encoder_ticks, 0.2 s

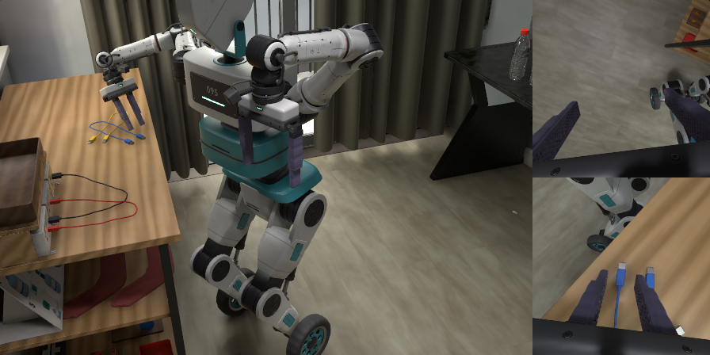R joints 88 130 -99 99 -66 96 -124, 104 -532 52, -3 50 -87, 100 4 0, 41. L joints -1 135 11 85 135 -100 4, 368 451 361, 0 0 -100, 0 -100 0, 128. Torso joints 287. Base. Camera 1106 1209 991, -59 -62 -52, -71 71 -4
3045,3522,918,3174,1302,3138,633,41,2033,3588,2168,3011,3585,912,2090,128,287,0,0,2048

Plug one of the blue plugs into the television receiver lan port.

3049,3522,887,3181,1295,3110,629,30,2033,3589,2168,3011,3586,912,2090,128,287,0,0,2048
